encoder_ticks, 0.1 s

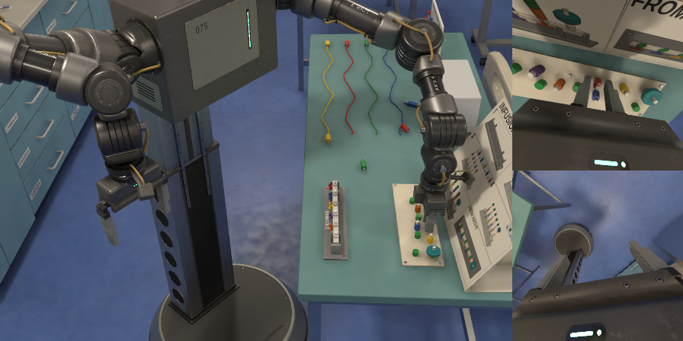R joints -19 123 17 139 -62 16 153, 334 -425 342, 0 0 -100, 0 -100 0, 110. L joints 75 21 -109 64 -62 -2 -5, 581 239 26, 0 0 -100, 64 -76 0, 25. Torso joints 891. Camera 1141 -854 1138, -58 53 -62, 71 70 -6
1831,3451,2237,3625,1340,2231,3790,110,2901,2286,806,2777,1344,2022,1993,25,891

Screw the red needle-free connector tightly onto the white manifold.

1831,3451,2237,3625,1340,2231,3790,110,2900,2285,805,2774,1344,2023,1991,0,891
